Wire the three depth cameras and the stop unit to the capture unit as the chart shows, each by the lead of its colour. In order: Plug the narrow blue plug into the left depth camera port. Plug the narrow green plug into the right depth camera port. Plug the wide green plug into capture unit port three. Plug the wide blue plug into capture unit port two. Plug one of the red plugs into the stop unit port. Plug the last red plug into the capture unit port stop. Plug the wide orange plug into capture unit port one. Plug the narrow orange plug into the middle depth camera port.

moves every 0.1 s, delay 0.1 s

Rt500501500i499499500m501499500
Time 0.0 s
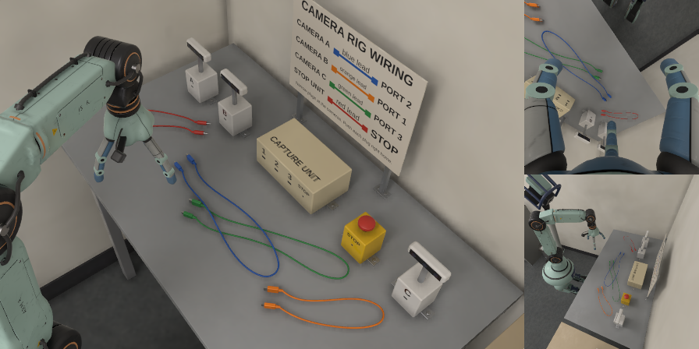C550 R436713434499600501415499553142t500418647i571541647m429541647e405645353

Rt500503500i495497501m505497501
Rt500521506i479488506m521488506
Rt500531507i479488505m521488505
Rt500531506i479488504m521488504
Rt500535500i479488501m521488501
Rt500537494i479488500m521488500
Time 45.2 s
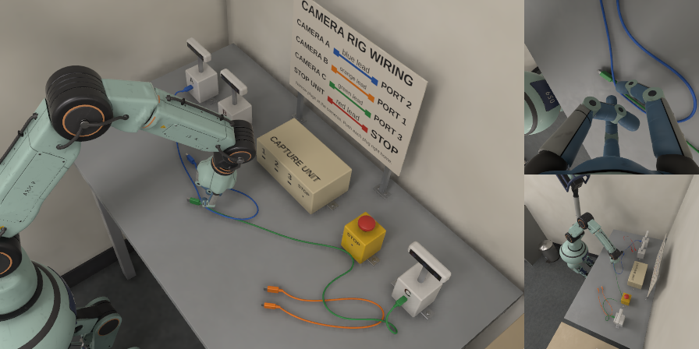C550 R461778464462591515586541470024t500529602i514507646m486508647e420670430

hold
hold
hold
hold
hold
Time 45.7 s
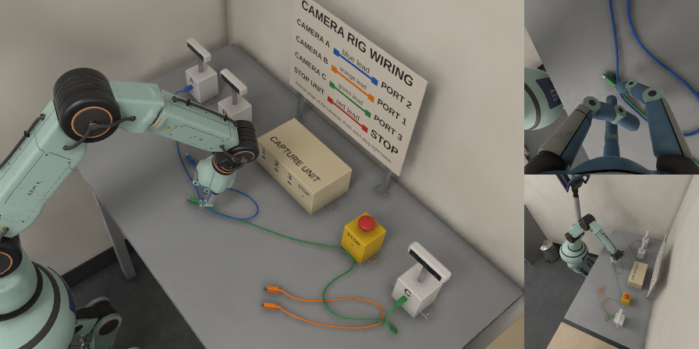C550 R460779466457589514585545473024t500528602i514507646m486508647e421672431

R493501501
R486502503
R486506503
R489510503
R494512502
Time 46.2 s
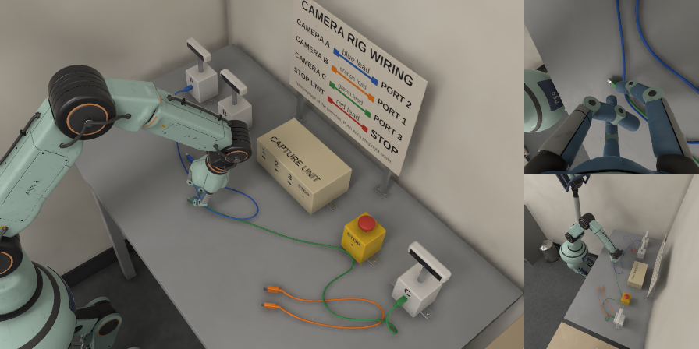C550 R455780467457589514585545472024t500529602i514507646m486508647e420670431

R497511500
R499509500
R500507500
hold
R500501500i499500501
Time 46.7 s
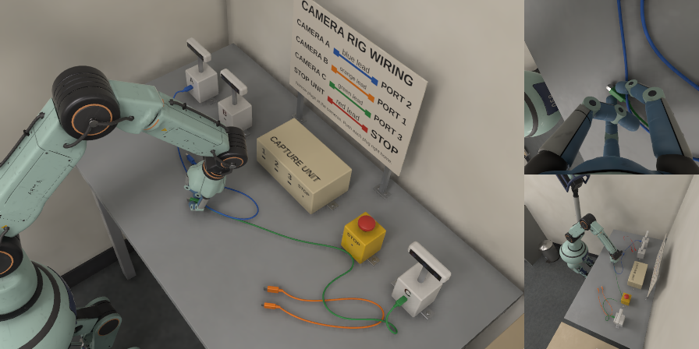C550 R454786467457589514585545473024t500529602i514507646m486508647e421672432

hold
hold
hold
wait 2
Ri492496498m508495498
hold
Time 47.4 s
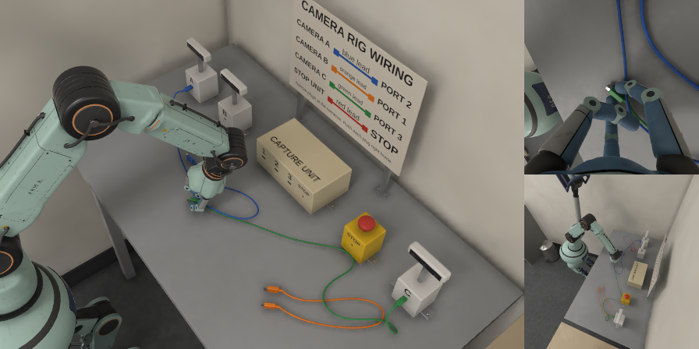C550 R454786467457589514585545472023t500529602i513507647m486508647e421672432

hold
Ri490496497m512496497
Ri486495495m514496496
Ri484496494m516498495
Ri481496491m520497491
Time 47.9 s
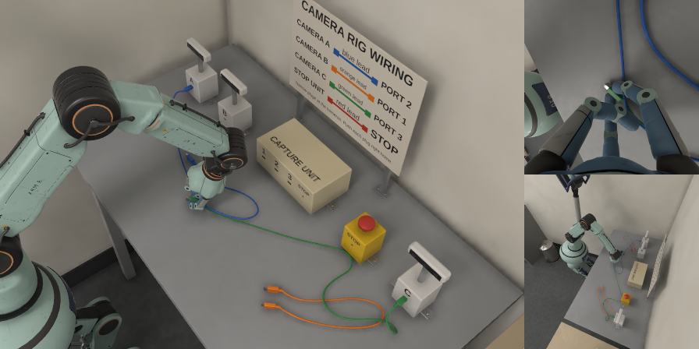C550 R454786467457589514585545472017t500528602i510503648m490503648e421672432

Ri478497489m522499489
Ri478499488m522501488
hold
hold
hold
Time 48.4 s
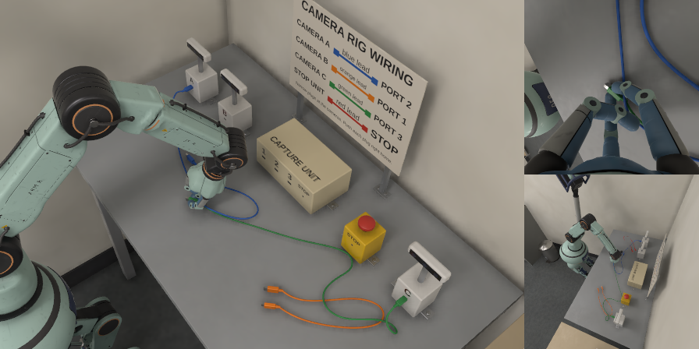C550 R454786467457589514585545472017t500529602i509503648m490504648e421672432

R497493498
R493485497
R488478495
R485477494
R482486492
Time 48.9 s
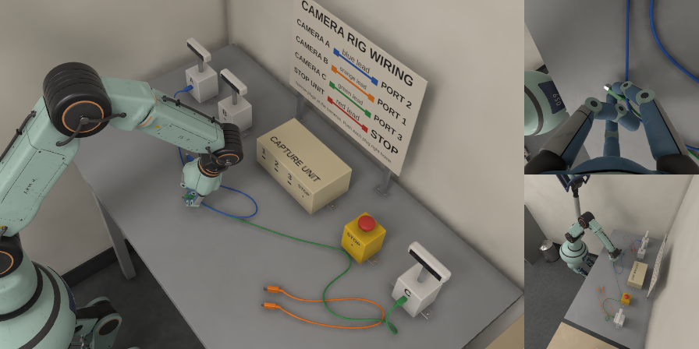C550 R451780466457589514585545472017t500529602i509504648m490506648e417668431

R481498492500500501500
R486509495
R493516497
R498517499
R499514500
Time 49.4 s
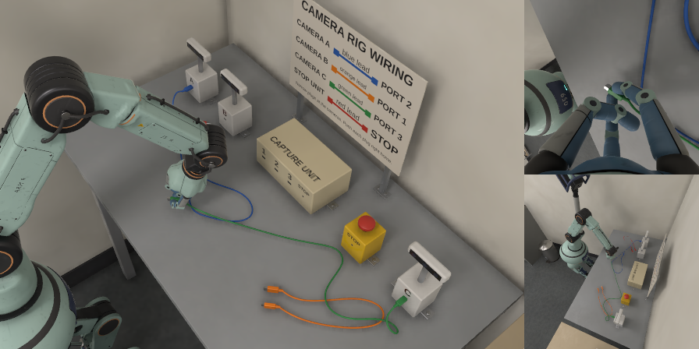C550 R443779463457589514585545472017t500529602i509504648m491506648e413664429

R500511500
R500508500
R500504500
hold
hold
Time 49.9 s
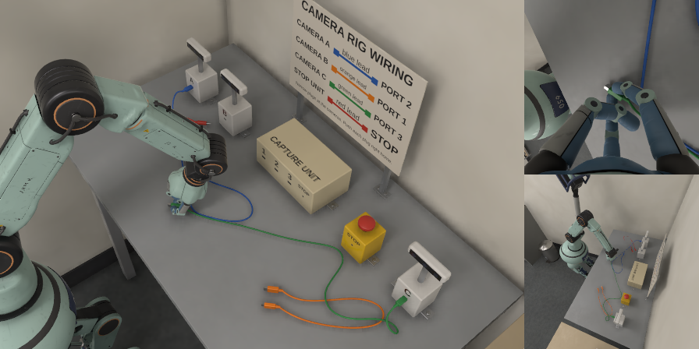C550 R443786463457589514585546472017t500529602i509504648m491506648e415667430

Ri504502500m498501500
Ri507504500m496502500
Ri509505500m495503500
Ri508505500
Ri501502500m499501500
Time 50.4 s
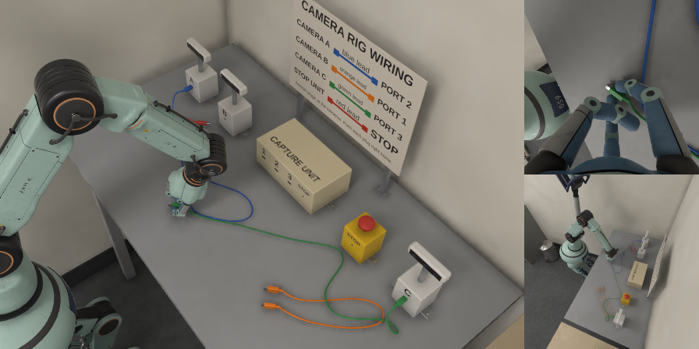C550 R443786463457589514585546472025t500529602i516507648m487508648e415667430

Ri497500499m501499499
Ri495499499m501499499
hold
hold
hold
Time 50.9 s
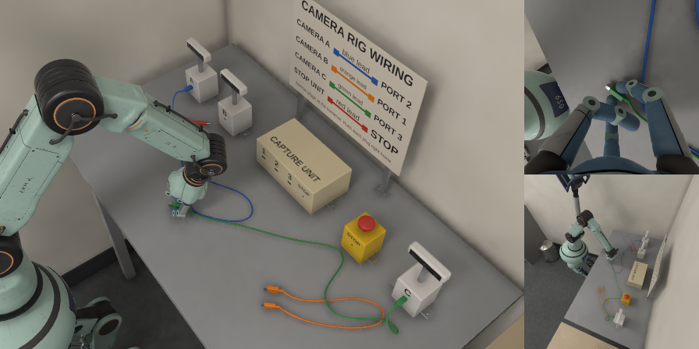C550 R443786463457589514585546472024t500529602i514508647m487508647e415667430

R502500499
R505500499500499500500
R506500499
R505500499500499500500
R505500499
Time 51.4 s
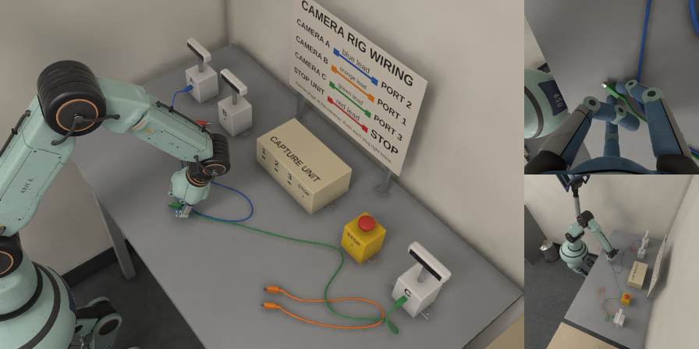C550 R444786462457589514585546473024t500529602i514508647m487508647e416667430

R506500499500499500500
R506500499
R505500499500499500500
hold
hold
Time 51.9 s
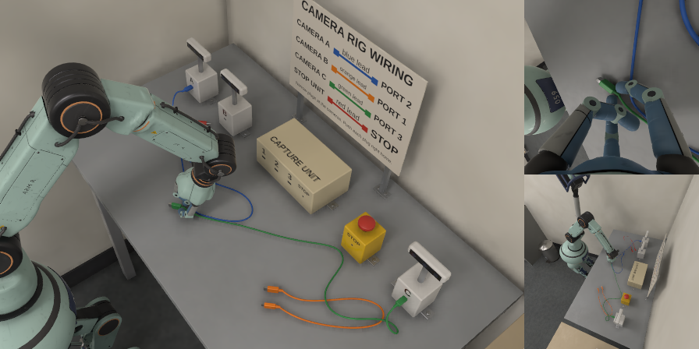C550 R447786462456589513585546475023t500528602i514508647m487508647e418669430

hold
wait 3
Ri492495498m508495498
Ri487493494m512493494
Ri488493495
Ri491495495m509495495
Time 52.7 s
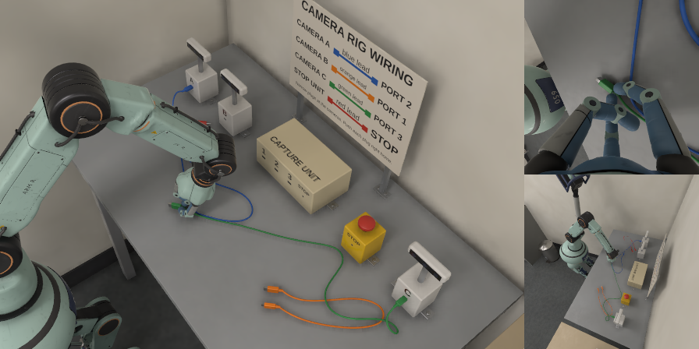C550 R447786462456589513585546475015t500529602i508505645m492505646e418669430

Ri487494492m513494492
Ri483494489m518494489
Ri481496488m519495487
Rt500499499i479498487m521498487
Ri477501487m522501487
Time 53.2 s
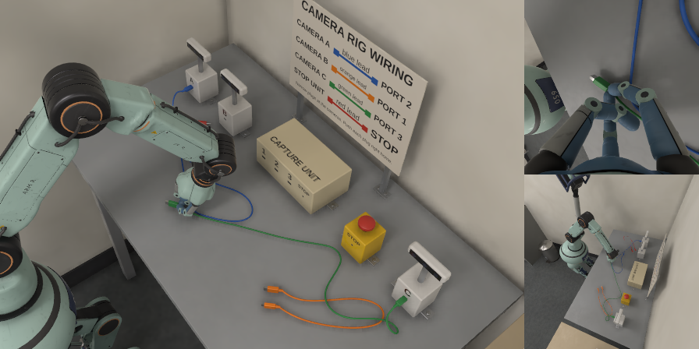C550 R447786462456589513585545475011t500528602i507499644m494499644e418669430

Rt500500499i477502486m523502486
hold
hold
hold
R501491499501503496500
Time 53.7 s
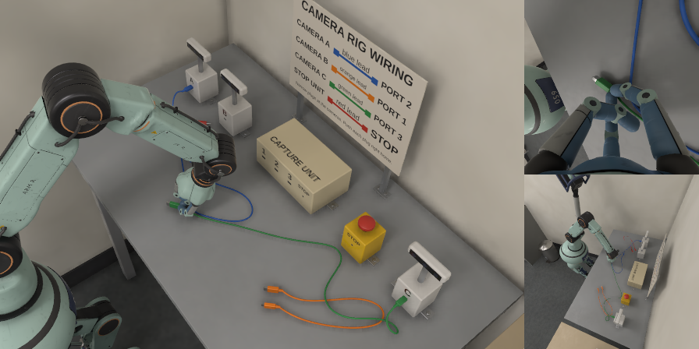C550 R447786462456589513585545475012t500528601i506503645m494503644e418669430

R502483499502507492500
R504479497503513487500
R507481496504518484500
R509483496504521482500
R510486496504522482500
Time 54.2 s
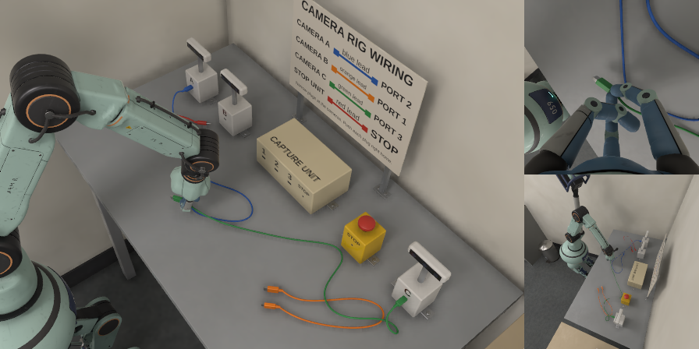C550 R450778461477594523586531460012t500528601i506503645m494503644e406659424

R512488496504523482500
R514490495504523483500
R516491495503523482500
R517492495503523483500
R518494496503523483500
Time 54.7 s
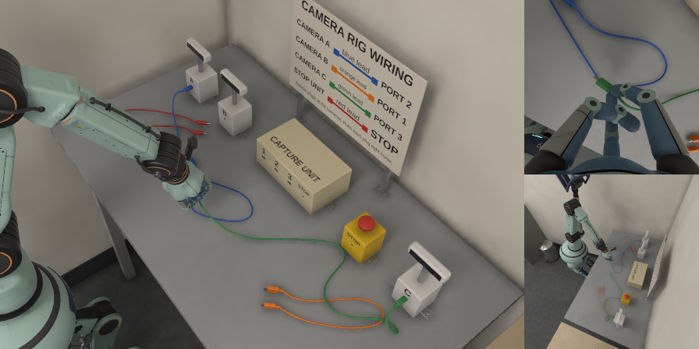C550 R458772458521593530568509427012t500528601i506503645m494503644e390650419

R519496496503523483500
R521497496503523483500
R522498496502523483500i490495494m509495494
R522500496501523482500i486492490m513492490
R523502497500522481500i483491487m517490487
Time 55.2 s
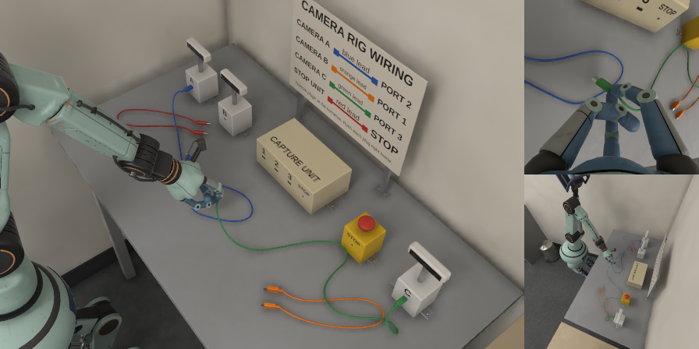C550 R471769455559579517530497405012t500528601i506503645m494503644e388650420

R525503498499522481500i482494487m518493487
R525504499499522481500i479498487m520497487
R524506499498521480500t500500501i477503486m523502486
R523508500497520479500
R523509501496520478500
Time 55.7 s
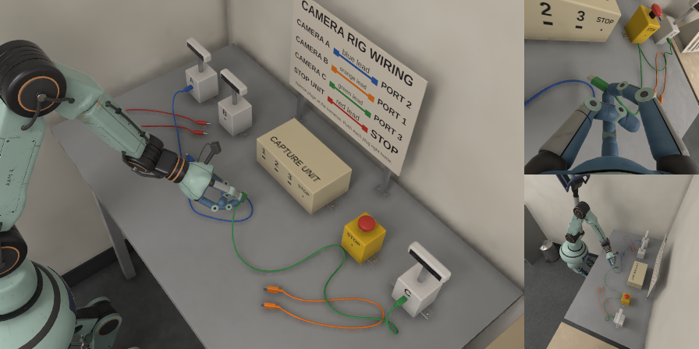C550 R484769452583553485487493401012t500528601i506498643m494498643e401659434

R522510502496519478500t500500501i493501497m507501497
R518511503496517479500i488500495m512500495
R514511504497514481500t500500499i483499492m516499492
R511511504498510485500i481500491m519499490
R509510504499506490500i480499489m520499489
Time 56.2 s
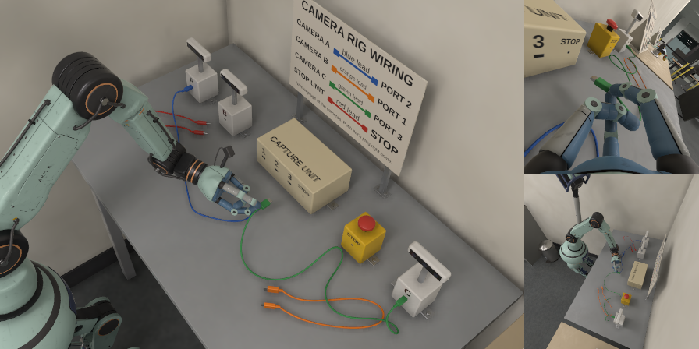C550 R495773451587518453453498412012t500528602i506502644m494502644e417682454

R506506503499503495500i478499487m522499487
hold
hold
hold
hold
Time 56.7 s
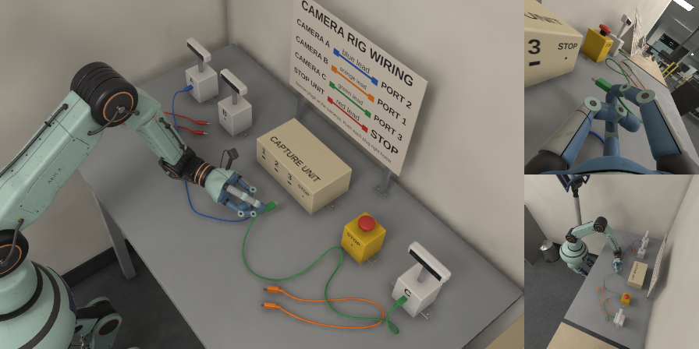C550 R497775452585510448447502415012t500529601i506503645m494503645e420690458

hold
hold
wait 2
R504502511
R509505523
R511507530501501499500
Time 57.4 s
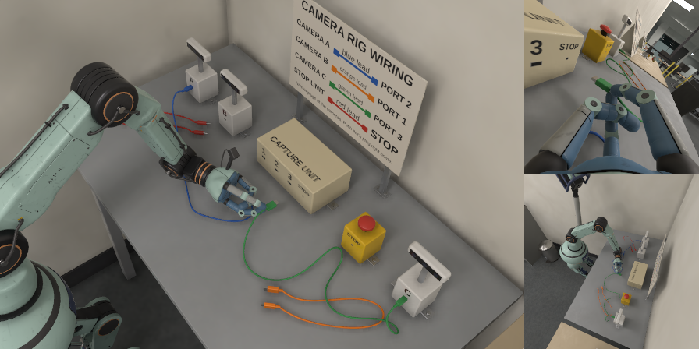C550 R498776454585510448448502415012t500529601i506503645m494503645e421691459

R512506531
R510505525
R507504520500500500500
R503502511
hold
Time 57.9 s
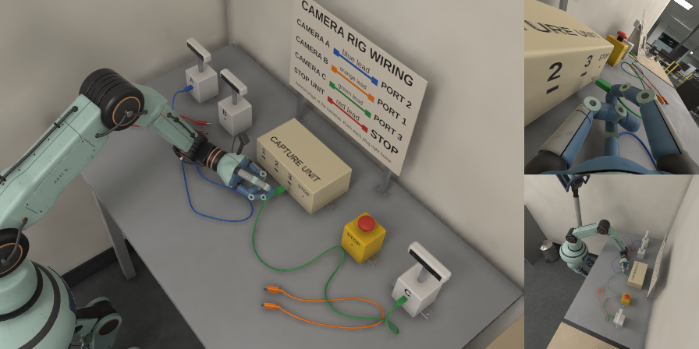C550 R504779468584510446446503416012t500528601i506503645m494503645e421700465

hold
hold
R501500500
hold
hold
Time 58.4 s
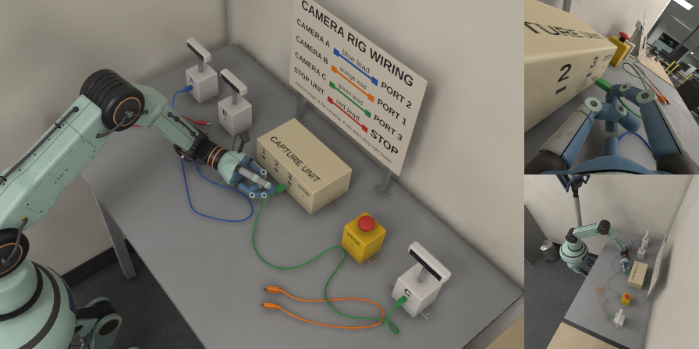C550 R504779469584510447446503416012t500528601i506503645m494503645e421701465

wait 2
R501501500
R502501501
R502501502
R502501502
R503500502
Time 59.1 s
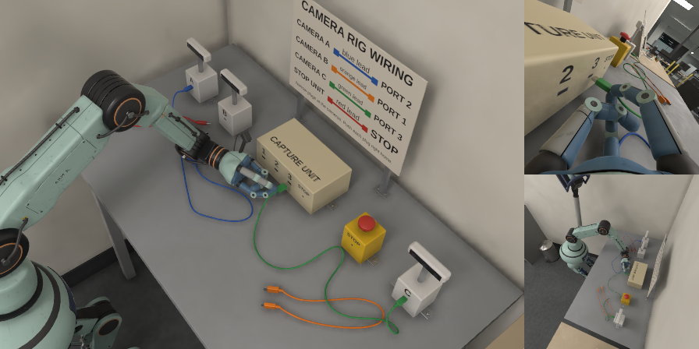C550 R505779469584510447446503416012t500528601i506503645m494503645e421701465

R503500502
R503500502498499501500
R503500502496498503500
R503501503493497505500
R504502504492496506500
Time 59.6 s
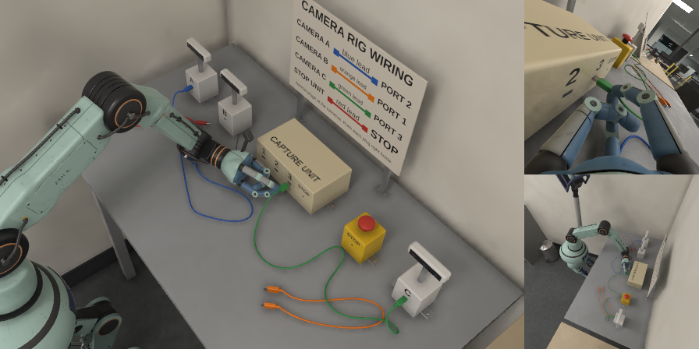C550 R506779470585510447447499415013t500529601i506505645m494505645e422702465

R506502505495497504500
R508500507498498501500t500500502
R509500508i479491485m522491485
R510500508t500500499i480488485m523488484
Ri479488485m523488485
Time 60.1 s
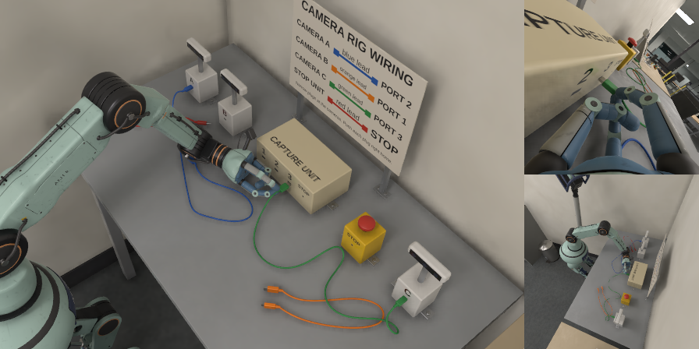C550 R507780472586510449450489414022t500528602i505514646m493513646e422703465

hold
hold
hold
hold
R506501501
R505501500
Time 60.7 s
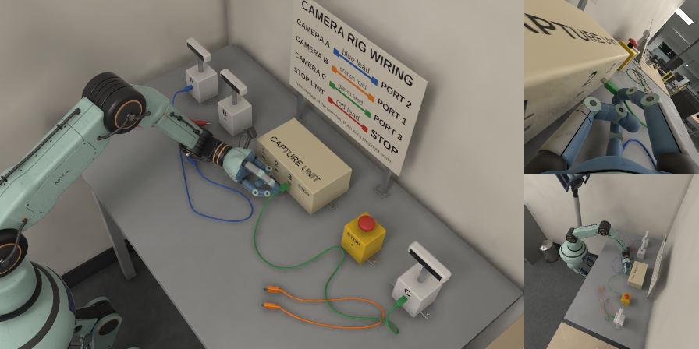C550 R507780473585510449450489414026t500528600i505516646m493516647e422703466

R504501498
R502500498
R501500497
R500501497
R499501497
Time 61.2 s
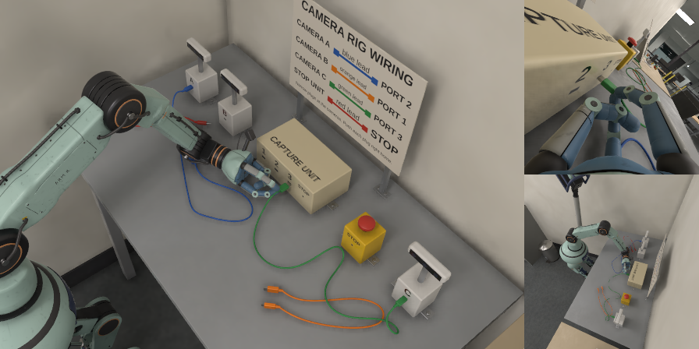C550 R507780471586510450451490414019t500528600i505511646m494510646e422702465

R498500497
R496500495
R494500495
R496500497
hold
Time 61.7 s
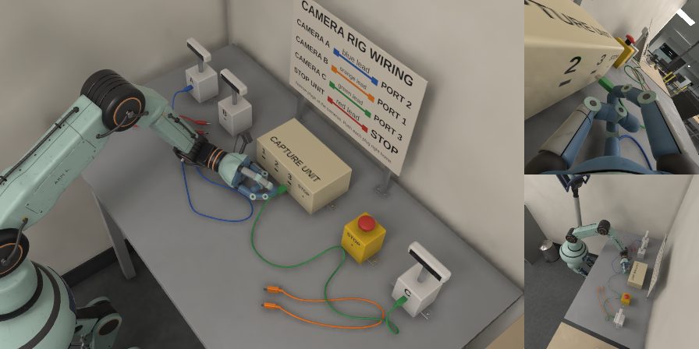C550 R505780469586510450451490413014t500528600i505506645m494505646e422700464

R500500500
hold
hold
hold
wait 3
R500498502500502500500
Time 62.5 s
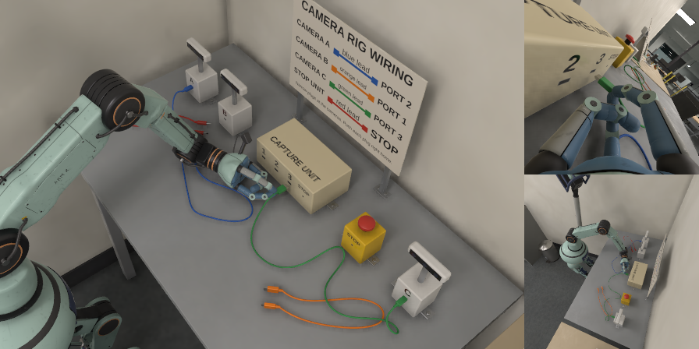C550 R504780469586510450451490413014t500528600i505506645m494505646e421700464

R501497505500503500500
R502498505
R502500503
R502500502
R503500502
